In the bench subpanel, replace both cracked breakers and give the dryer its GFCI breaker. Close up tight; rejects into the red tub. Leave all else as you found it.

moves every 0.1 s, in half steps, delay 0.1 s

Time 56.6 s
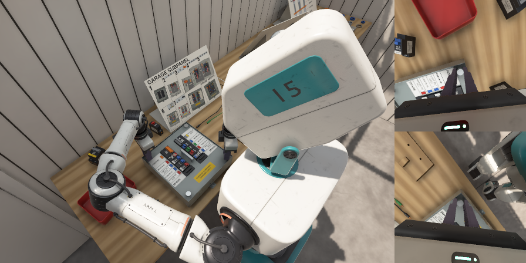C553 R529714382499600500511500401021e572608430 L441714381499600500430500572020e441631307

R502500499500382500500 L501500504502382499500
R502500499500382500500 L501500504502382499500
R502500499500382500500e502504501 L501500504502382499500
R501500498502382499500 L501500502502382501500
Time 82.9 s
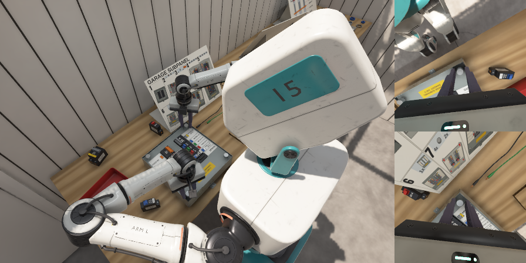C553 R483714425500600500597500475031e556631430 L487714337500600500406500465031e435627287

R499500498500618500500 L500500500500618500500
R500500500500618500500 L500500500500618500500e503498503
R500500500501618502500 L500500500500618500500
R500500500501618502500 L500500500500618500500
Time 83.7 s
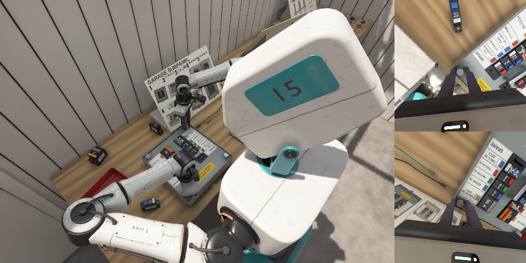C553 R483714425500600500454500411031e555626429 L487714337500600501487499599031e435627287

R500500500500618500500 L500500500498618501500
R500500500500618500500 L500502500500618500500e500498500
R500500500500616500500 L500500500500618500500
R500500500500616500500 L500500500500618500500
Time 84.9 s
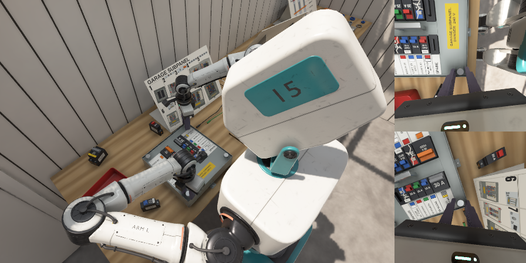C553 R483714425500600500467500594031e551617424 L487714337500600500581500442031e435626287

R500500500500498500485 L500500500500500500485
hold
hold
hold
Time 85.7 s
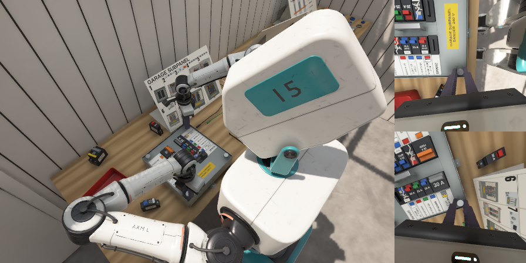C553 R483714425500600500466500594021e552617424 L488714337500600500581500441021e435626287

R501500498500406500500 L498500501502406501500
R501500498500386500500 L498500501502384501500e499498498
R501500498500380500500 L498500501500380500500
R501500498500380500500 L498500501500380500500
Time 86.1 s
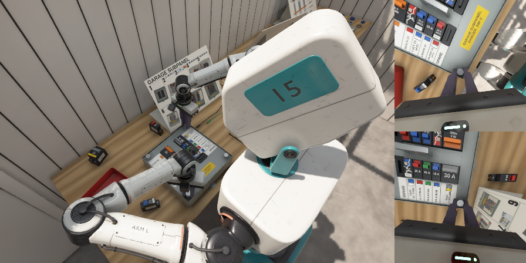C553 R482714425500600500420499560021e553619426 L488714337500600500600500497021e435626287

R501500498499382498500 L498500501500380500500e500498500
R501500498499380498500 L498500501500382500500
R503500497500380500500 L498500501500382500500
R503500497500380500500e505508505 L498500501501380502500e498500499
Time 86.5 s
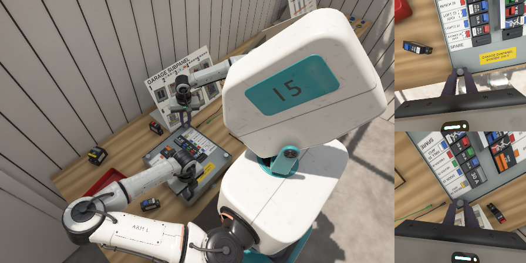C553 R482714425500600500403500475021e554623427 L488714337500600500565500576021e435626287

R503500497499380498500 L498500501501380502500
R503500497499380498500 L498500501501380502500e497498497
R503500497499380498500 L498500501502380499500
R504500499501382498500 L498500501500380500500e499498498
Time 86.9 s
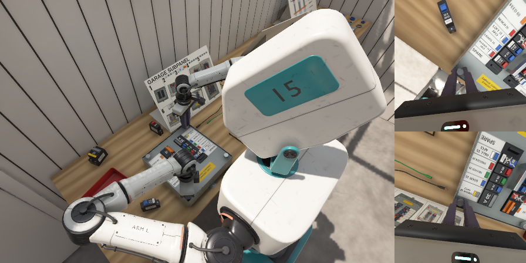C553 R482714425499600500459500409021e555626429 L488714337500600500482500598021e435626287

R504500499501382498500 L498500499501380502500
R504500499499380498500 L498500499501380502500
R504500499499380498500 L498500499500380500500e502500501
R504500499502380499500 L498500499501380502500
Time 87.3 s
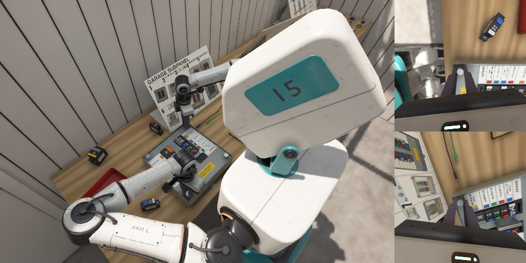C553 R482714425499600500546500411020e555629429 L488714337500600500412500547021e435627287

R504500499502380499500 L498500499501380502500
R504500501499380498500e501504502 L498500499500380500500e502500499
R504500501499382498500 L498500499500380500500
R502500501502382499500 L498500499500382500500
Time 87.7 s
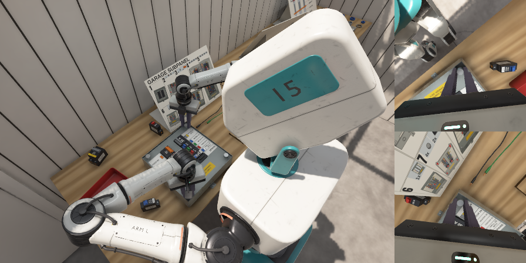C553 R482714425499600500598501480020e556630430 L488714337500600500408500460021e435627287

R502500501502380499500 L498500499500382500500e502500501
R502500501501380498500 L500500500500380500500
R502500499501382498500 L500500500500380500500
R502500499502382499500 L500500500500380500500e500498500
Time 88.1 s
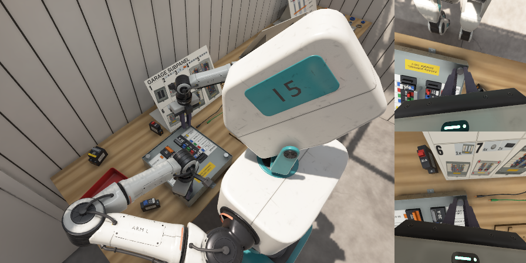C553 R482714425499600500576500565020e556632430 L488714337500600500474500403021e435627287

R502500499500390500500 L498500501500390500500
R502500499500432500500 L498500501500432500500
R502500499499476498500 L498500501500476500500
hold
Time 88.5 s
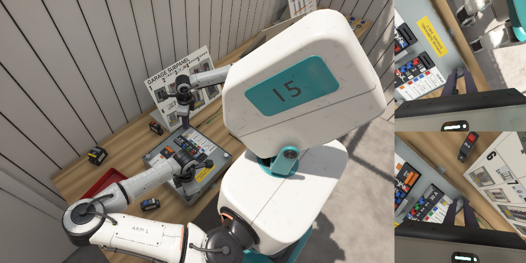C553 R483714425499600500513500599020e557634431 L488714337500600500546500411021e435627287

hold
R502500499500500500510 L498500501501500502510
hold
hold
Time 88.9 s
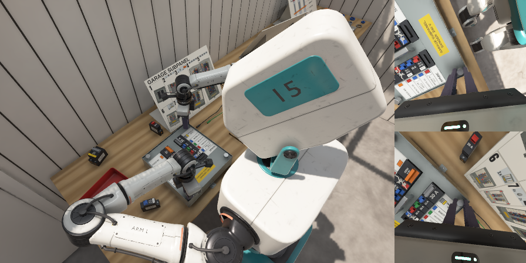C553 R483714425500600500511500599020e557634431 L488714337500600500548500412021e435627287

L500500500
R498500501500510500500 L502500499500510500500
R498500501500550500500e495492497 L502500499500550500500
R500500500500594500500 L500500500500594500500
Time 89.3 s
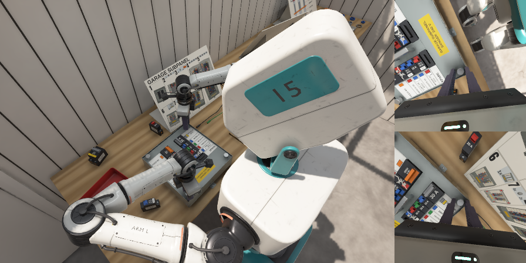C553 R483714425500600500514500599030e557634431 L487714337500600500546501411031e435627287

R500498500500614500500 L499500498498614501500
R500500500500618500500 L500500500498618501500e501498504
R500500500500618500500 L500500500500618500500
R500500500500618500500e498488499 L500500500500618500500e501494498
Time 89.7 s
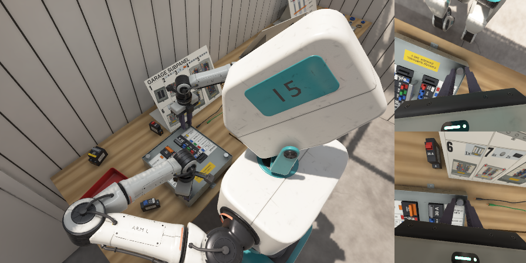C553 R483714425500600500573500569030e556632430 L487714337500600500480500402031e435627287

R499500498500618500500 L500500500500618500500
R498500499499618502500 L500500500500618500500
R500500500501618502500 L500500500500618500500e499498498
R501500502500618500500 L500500500500618500500
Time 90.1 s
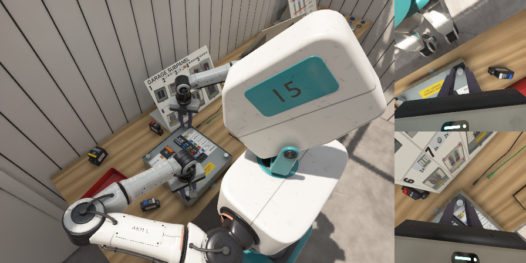C553 R483714425500600500597500475030e556630430 L487714337500600500406500465031e435627287

R500500500498618501500 L500500500500618500500
R500500500498618501500e499486496 L500502500498618501500e499498502
R500500500500618500500 L500500500498618501500
R500500500500618500500 L500500500500618500500
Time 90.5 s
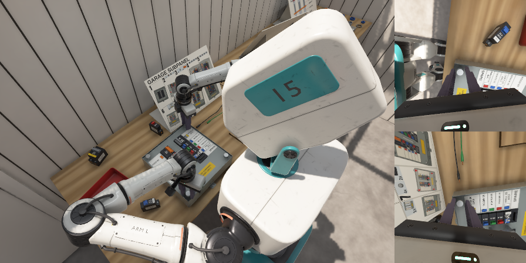C553 R483714425500600500541500409030e556628429 L487714337500600500414500552031e435627287

R500500500500618500500 L500500500500618500500e499498496
R500500500500618500500 L500500500500618500500
R500500500500618500500 L500500500498618501500
R500500500500618500500e496482493 L500500500498618501500e501496504
